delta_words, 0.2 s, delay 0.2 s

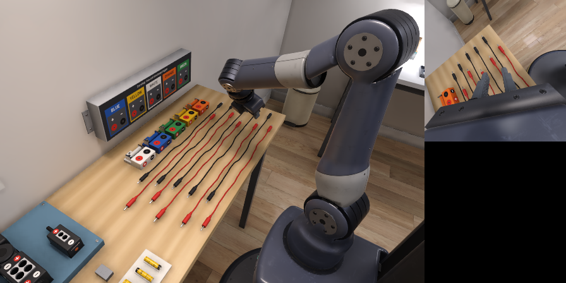R 167 507 743, 39 80 46, 66 11 -75, 30. Base. Camera 625, 4 66 75, 100 -7 0

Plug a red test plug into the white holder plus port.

R right 32 down 43 away 46 tipaway 2 ccw 14 tipright 8 B500500500
